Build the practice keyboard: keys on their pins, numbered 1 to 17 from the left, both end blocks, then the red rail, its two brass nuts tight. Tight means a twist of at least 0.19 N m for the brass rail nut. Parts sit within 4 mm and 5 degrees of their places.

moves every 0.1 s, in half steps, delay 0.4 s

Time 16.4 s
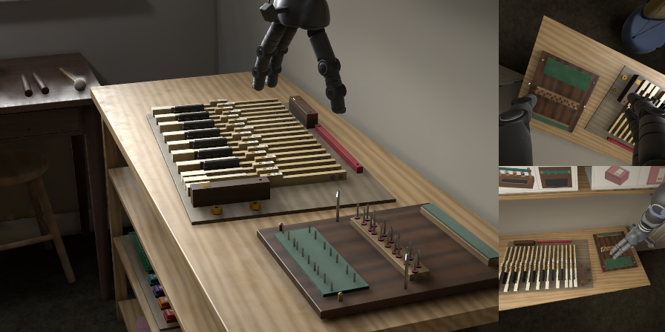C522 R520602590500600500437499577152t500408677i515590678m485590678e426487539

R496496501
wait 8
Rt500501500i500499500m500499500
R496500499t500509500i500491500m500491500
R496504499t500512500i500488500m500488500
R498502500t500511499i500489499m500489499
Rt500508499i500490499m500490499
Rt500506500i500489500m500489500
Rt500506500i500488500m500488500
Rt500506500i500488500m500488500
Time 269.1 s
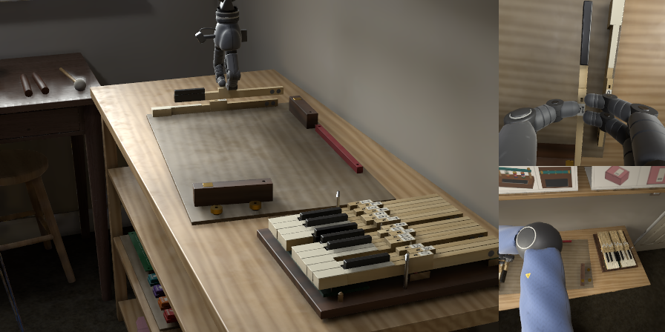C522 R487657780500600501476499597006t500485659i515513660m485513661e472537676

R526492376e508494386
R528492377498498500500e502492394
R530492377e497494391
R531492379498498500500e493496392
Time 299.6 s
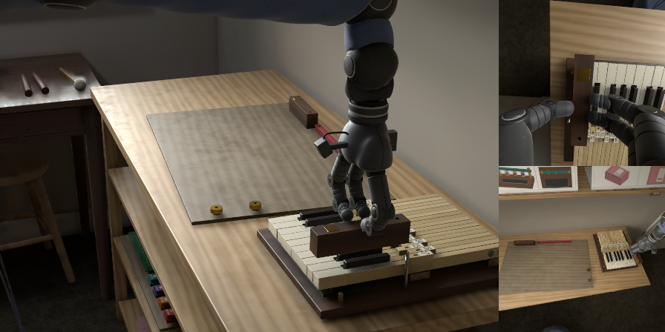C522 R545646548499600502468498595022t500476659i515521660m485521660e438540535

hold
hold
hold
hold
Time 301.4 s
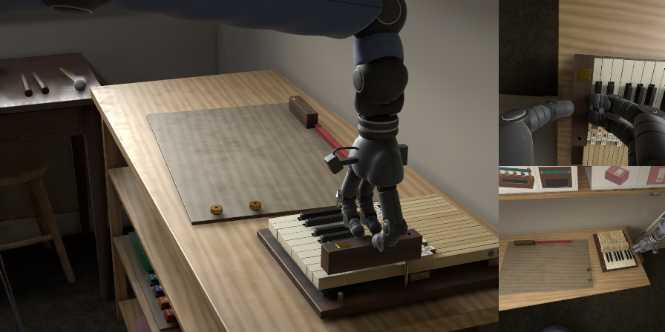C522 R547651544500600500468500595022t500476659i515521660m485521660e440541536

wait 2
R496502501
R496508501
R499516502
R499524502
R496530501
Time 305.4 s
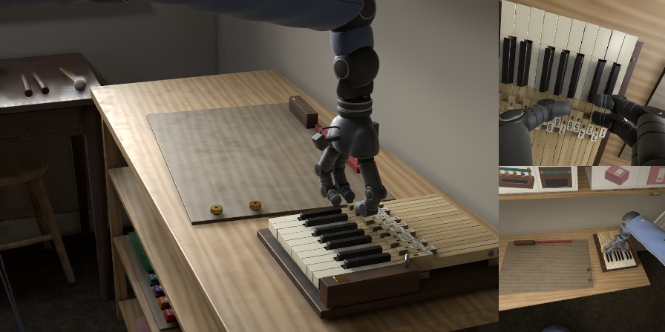C522 R544658599501600500447500585032t500472659i515526661m485527660e452539550

R492500628502468500500e540492574
R492498630502466500500e539494579
R490500629502468500500e541498587
R490500631502468500500e537498588
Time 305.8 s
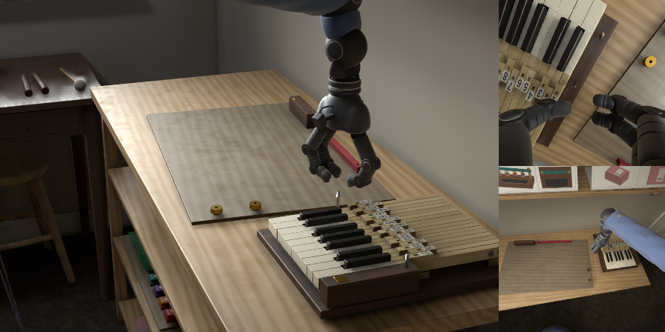C522 R543657624500600500429500570032t500472659i515526661m485527660e458538561

R492498628502466500500
R492500628500466500500
R491502626500468500500
R490500631502468500500e526504603
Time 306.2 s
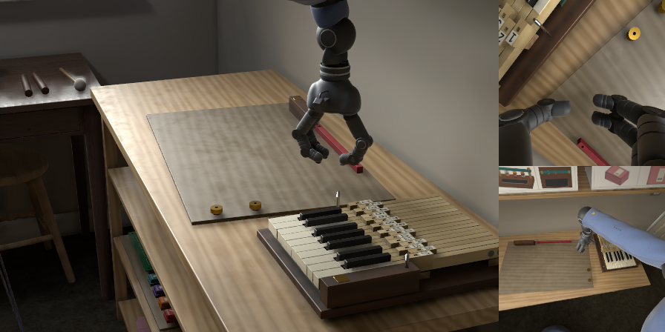C522 R542658652500600500414500550032t500472659i515526661m485527660e467535579

R490498631502466500500e521500606
R492498628501466498500e518504611
R490500629500468498500e512506612
R490500629500468500500e509512615
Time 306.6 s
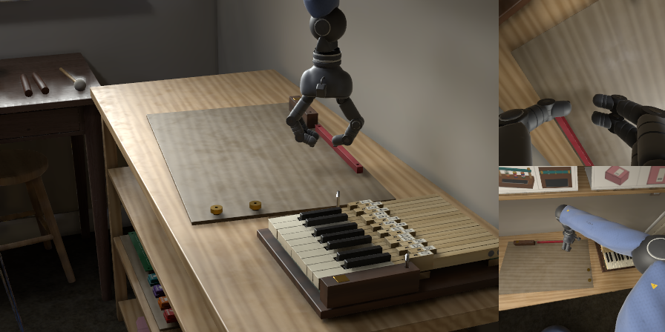C522 R540659685499600500403499523032t500472659i515526661m485527660e475534605

R492500630502468500500e504512619
R492500628502472500500e498512620
R490500629501478498500
R490500629500484498500
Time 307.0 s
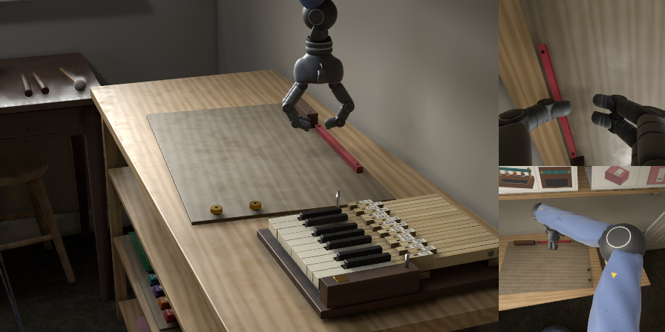C522 R539660709500600500400500501032t500472659i515526661m485527660e478533624

R489502627500488498500
R491500626501492498500
R490500620
R491500601
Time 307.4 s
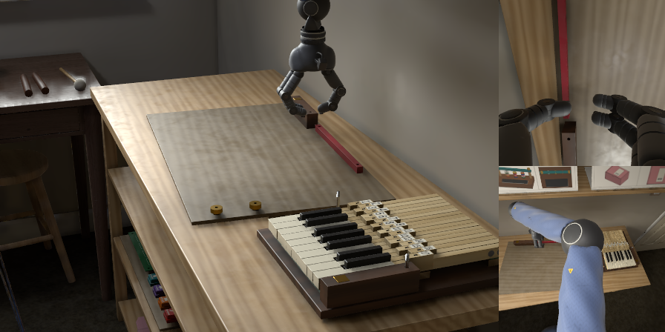C522 R537661738499600500402499481032t500472659i515526661m485527660e477535651

R493500578
R493502553
R494506534
R497506519
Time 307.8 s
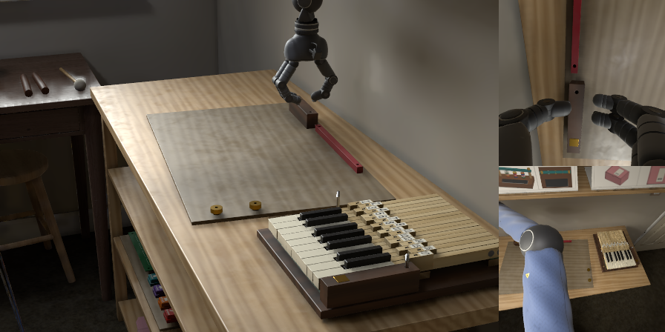C522 R536661765499600500403499476032t500472659i515526661m485527660e472541678

R498506509
hold
hold
hold
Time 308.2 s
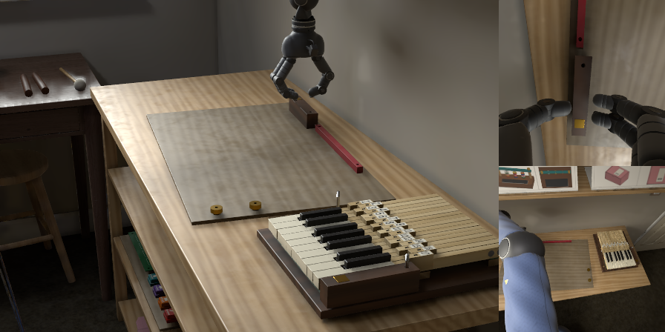C522 R535663776499600500403500476032t500472659i515526661m485527660e467546693

hold
hold
R496498499
R497500497
hold
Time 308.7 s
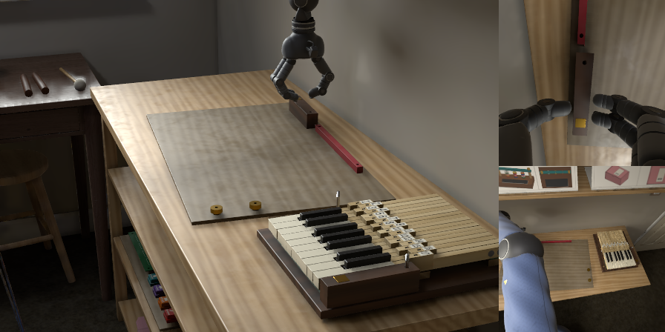C522 R535664777500600501403500476032t500472659i515526661m485527660e466547694

hold
hold
hold
hold
hold
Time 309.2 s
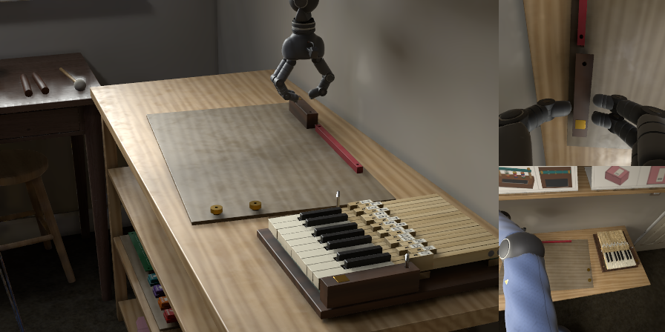C522 R536664776500600501403500476032t500472659i515526661m485527660e467547693

R496500501
R496506499
R497512497
R497514497498500500500
R497512497
R496506499
R498502499
hold
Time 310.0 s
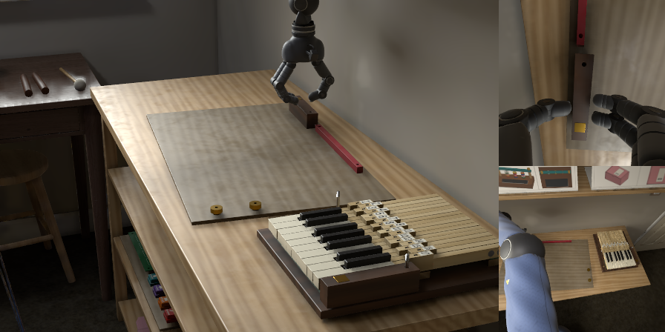C522 R536666776500600500403500476032t500472659i515526661m485527660e467548693

hold
Rt500504500i500495500m500496500
Rm500495500
Rt500504500i500494500m500495500
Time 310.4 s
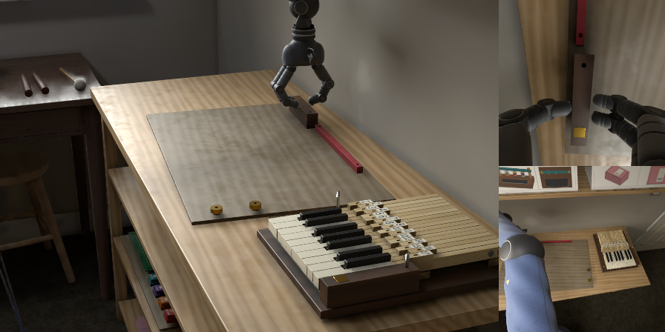C522 R535668775499600500403499476032t500472659i515526661m485527660e467550694

Rt500503500i500494500m500495500
Rt500498499i500499499m500495500
Rt500498499i500500499m500499500
Rt500504497i500496498m500497498
Rt500508496i500493497m500496497
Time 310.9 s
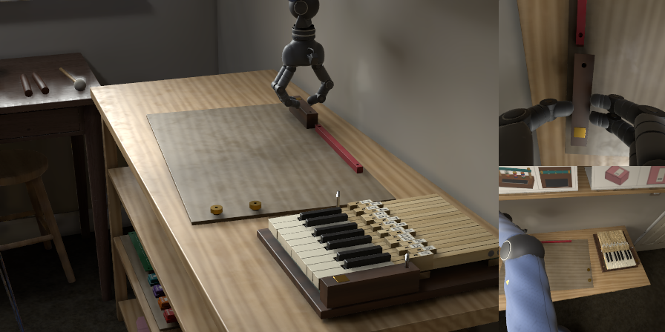C522 R535668776499600500403499476024t500476659i515521661m485522660e467550694

Rt500508497i500494498
Rt500509497i500493498m500494498
Ri500492497m500494497
Rt500509496m500493497
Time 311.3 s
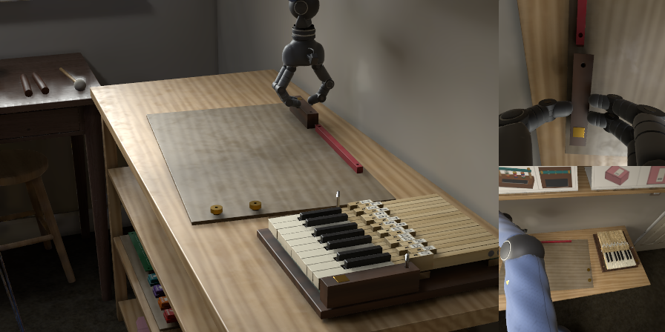C522 R535668776499600500403499476023t500475658i515520660m485520660e467550694

Ri500491496m500492496
R498496500t500510495
R498488500
R495476497
R486460487t500512494i500490495m500491496e504470483
R476454471t500513494i500488495m500490496
R462464442500498500500
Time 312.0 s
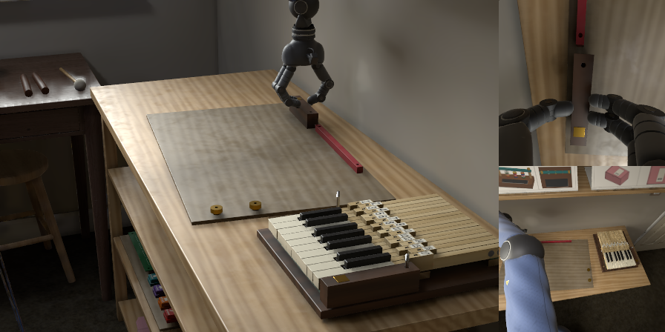C522 R535668776500600500403499476022t500475659i515520660m485520660e467550694

R447478416500492500500t500514492m500489495
R444484395500484500500
R446486386499474502500
R450486379499462502500e513458381
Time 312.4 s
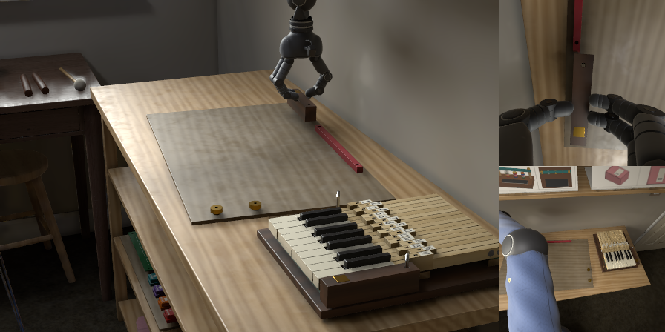C522 R533661772500600500403500476022t500475660i515520660m485520660e468542687

R456486377499454502500e504454385
R466484375499450502500
R474484375499450502500
R479486371499450502500
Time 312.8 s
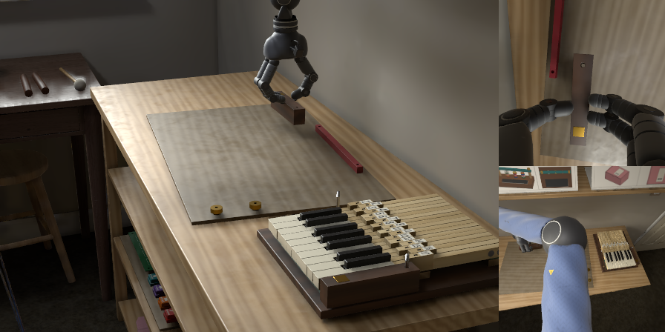C522 R522657750501600500406501465022t500475660i515519661m485519660e475531659

R483486370499448502500e483468395
R489486369499448502500e478468398
R494484371499450502500e475474401
R498484372498450500500e471478402
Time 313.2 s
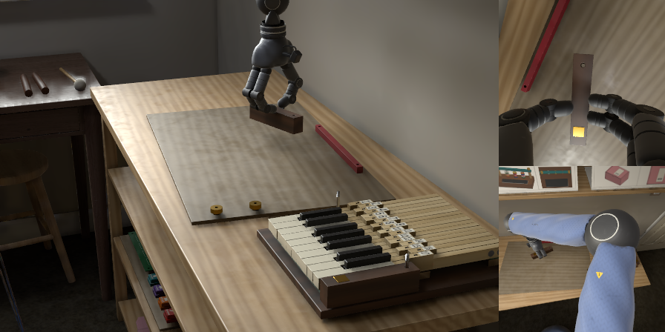C522 R514655723501600500425501433022t500475660i515519661m485519660e474520631

R504484371498450500500e467480405
R506484370498450500500e464484410
R508484372498450500500e463486414
R512482371498450500500e463490419
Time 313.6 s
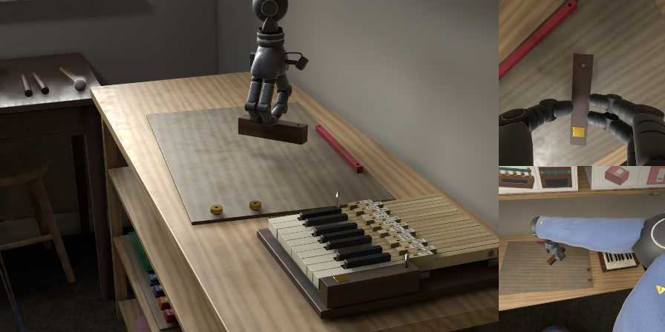C522 R512652690500600501462501408022t500475660i515519661m485519660e467511601

R517482372498452500500e460490424
R518484371498458500500e461504421
R519484373498466500500e465528412
R520486379498480500500m500490495e469560403
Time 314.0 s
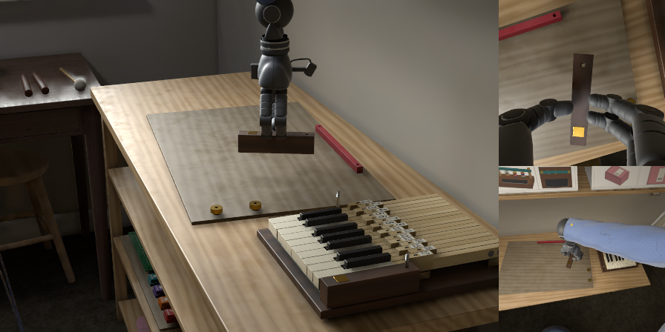C522 R514649661500600501500501400022t500475660i515519661m485519660e458507580

R521486383498490500500e471584402
R518488400e478584421
R517490421e484568444
R513494445e490540470
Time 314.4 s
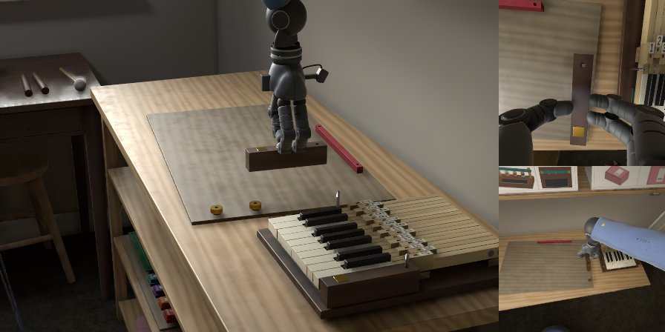C522 R518647636500600502527502404022t500475660i515519661m485519660e450509565

R508500465e497520488
R502502483
R500502492
hold
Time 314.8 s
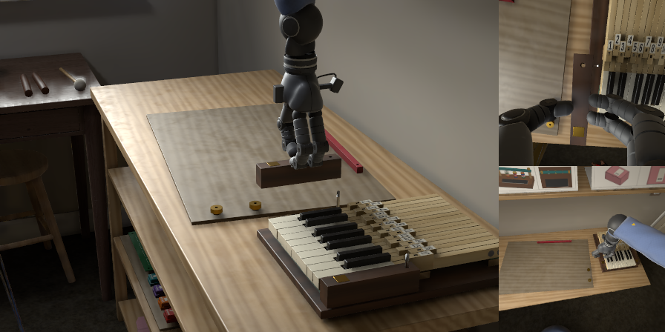C522 R523645614500600502532502405022t500475660i515519661m485519660e444525546

hold
Rt500515491m500491496
hold
hold
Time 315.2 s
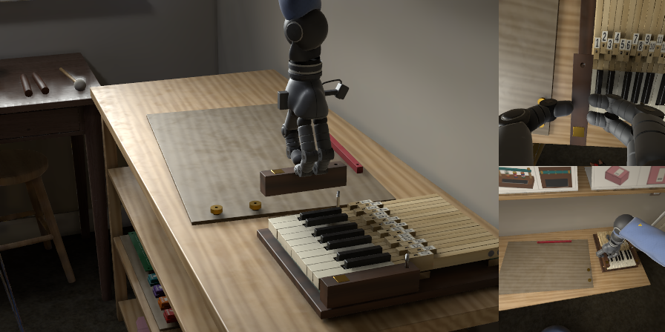C522 R524646608500600501531501405022t500475660i515519661m485519660e442527543

hold
hold
R497494505
hold
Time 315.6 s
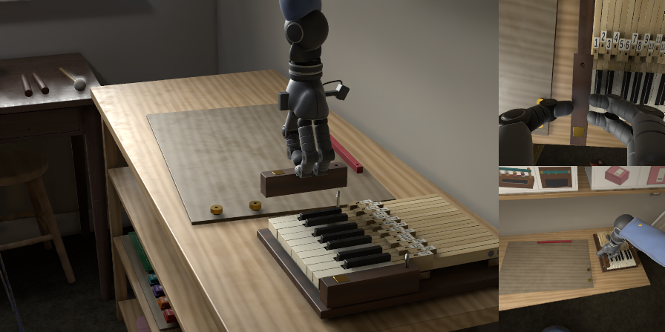C522 R524646608500600501531501405022t500475660i515519661m485519661e442527543

hold
hold
hold
hold
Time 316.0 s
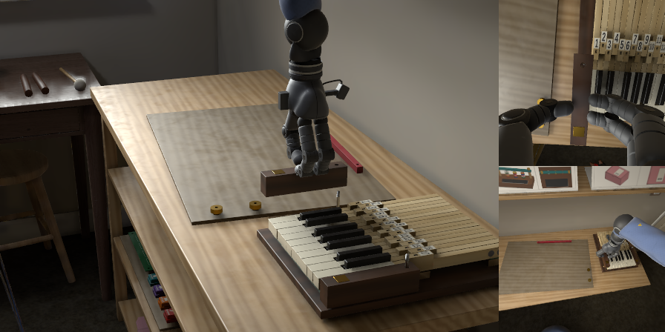C522 R524646608500600501531501405022t500475660i515519661m485520661e442527543

hold
R498498500500498500500
R500500498
R501502498502500500500
R501504498
R501502498502500500500
R500500500
R498498500
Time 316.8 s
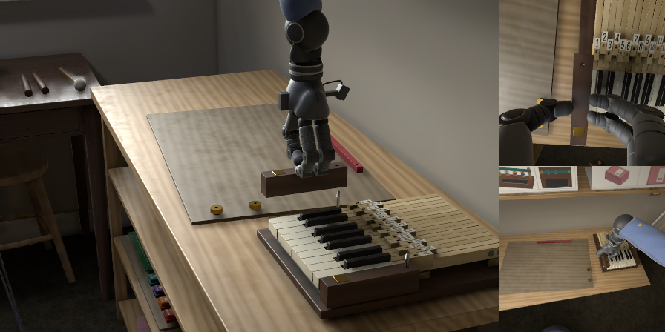C522 R524646608500600501532501405022t500475660i515519661m485520661e443527543

hold
hold
hold
hold
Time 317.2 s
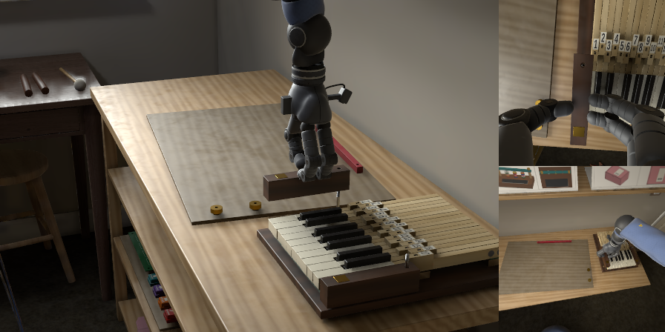C522 R525648607500600502532502405022t500475660i515519661m485520661e442528543

hold
R499498502
hold
R496500501
R496504501
R496506501
R498506500
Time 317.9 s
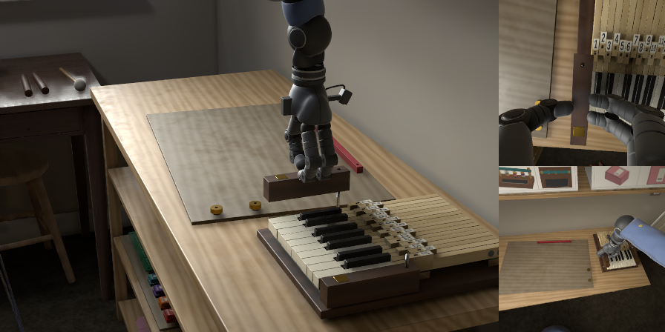C522 R526648607500600502532502405022t500475660i515519661m485520661e443529543

R498506500
R497504503
hold
R498496500
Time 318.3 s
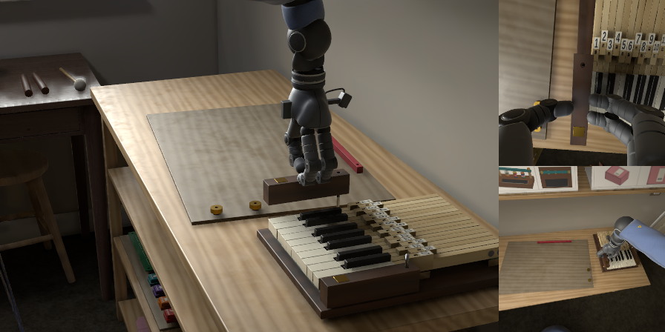C522 R525650607500600502532502405022t500475660i515519661m485520661e443529543

hold
hold
hold
R497500503
R497506503e506522499
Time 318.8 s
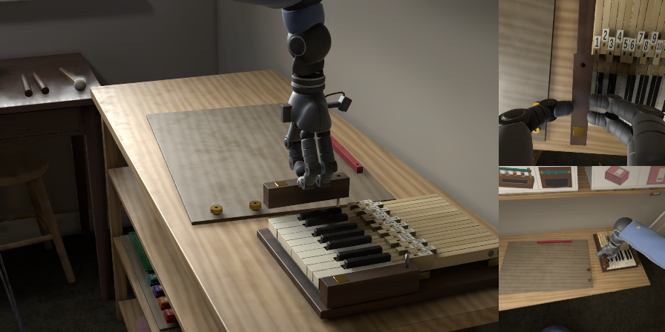C522 R525651607500600502532502405022t500475660i515519661m485520661e443530543

R496518501e507536496
R496528501
R498530500
R498530500
R496530501
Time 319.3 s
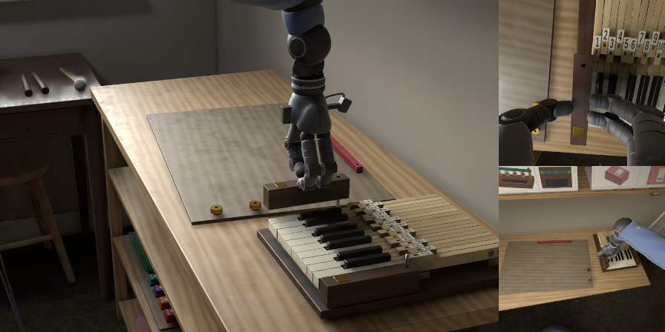C522 R525652607500600502532502405022t500475660i515520661m485520661e443532543

R499526502
R498516500
R496510501t500511493i500491495m500493497
Rt500504498i500497498m500498499
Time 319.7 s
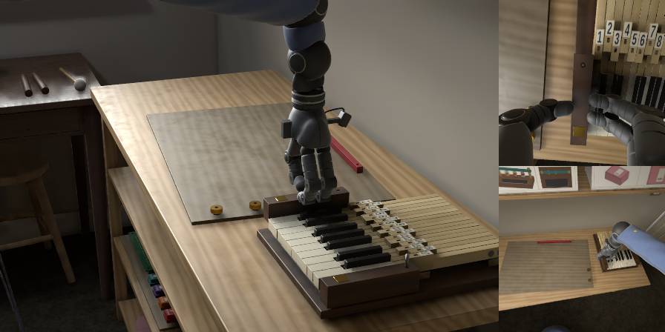C522 R525660607500600502532502405022t500475660i515520661m485520661e445536543

Rt500499500i500501500m500501500
Rt500498500i500502500m500502500
Rt500496500i500504500m500504500
Ri500505500m500505500
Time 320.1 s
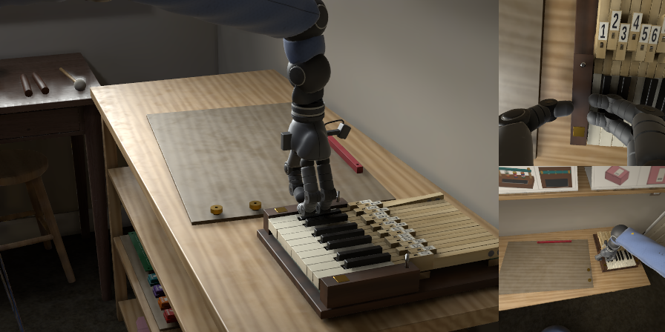C522 R525665607500600502532502405022t500475660i515520661m485520661e446539543

Rm500503500
Ri500504501
hold
Ri500503501
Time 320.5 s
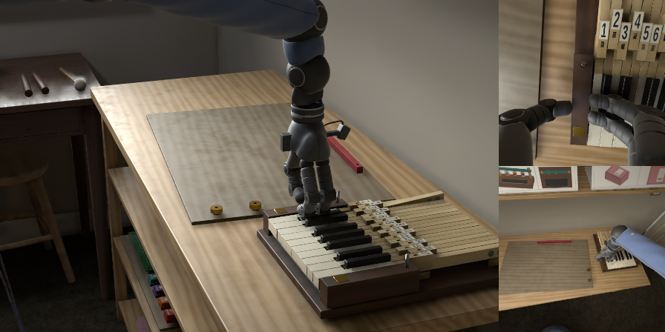C522 R525665607500600502532502405025t500474660i515521661m485521661e445539543

hold
R498498500
Ri500503502
R498496500t500505499i500499500m500498499
R499484502t500505498i500498499m500497498
R501472510t500507496i500495497m500494497
R505466534t500509496i500492497m500492497
R512468561500504500500t500507497
R519476590500520500500t500497503i500503502m500503502e548486566
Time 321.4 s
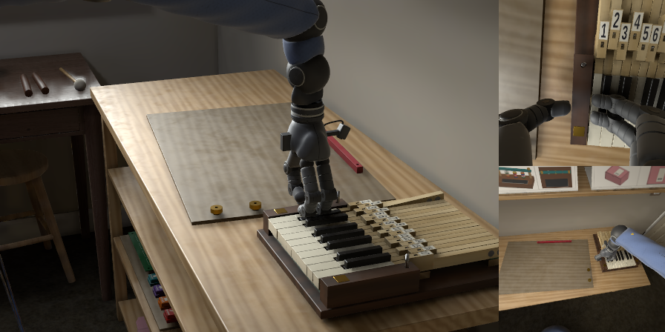C522 R525665607500600502532502405029t500472659i515524660m485524661e445539543

R524488609500536500500
R526498617500552500500m500505502
R526506615500564500500
R526508615500570498500
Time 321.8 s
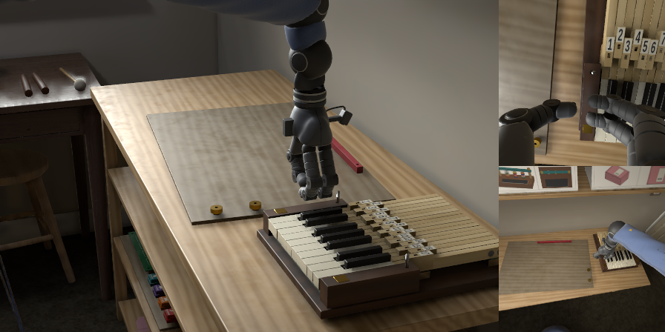C522 R527659614500600503530502405012t500482655i515517658m485516657e448536547

R525510613500570498500e551520592
R525510613500570498500
R525508613500570500500
R525508613500570500500
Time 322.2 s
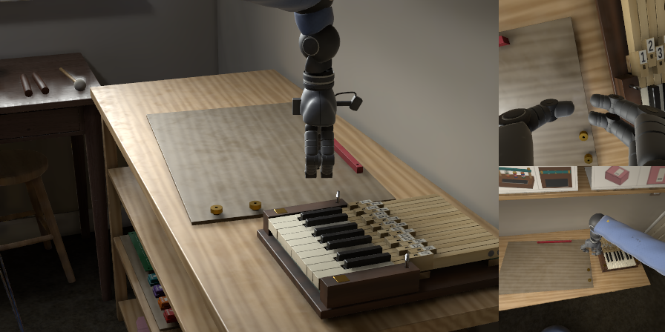C522 R533659639500600502493502400023t500477659i515522660m485521660e461536565

R525510613500570498500
R525510613500570498500
R524510616500568500500e527518619
R525512620500554498500e521508631
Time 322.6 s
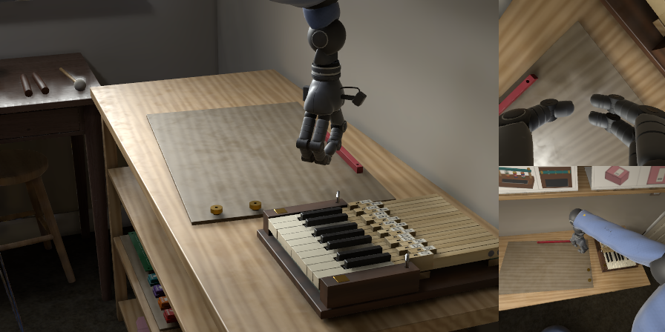C522 R540662664500600500443500418023t500476659i515522660m485522660e471540586

R528508617500538498500e515516628
R521506598501520498500
R516506577
R511508551
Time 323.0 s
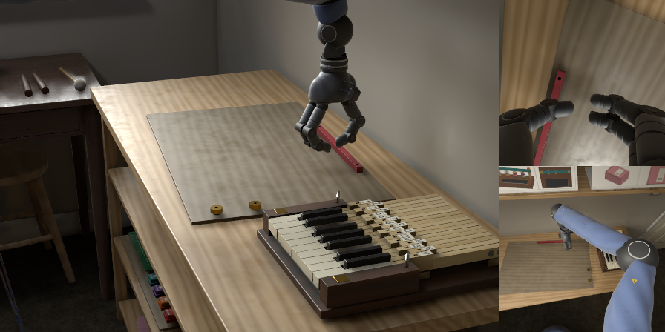C522 R546665689499600500409499459023t500476659i515522660m485522660e478546611

R506508531
R502506516
R498504507
R497502503
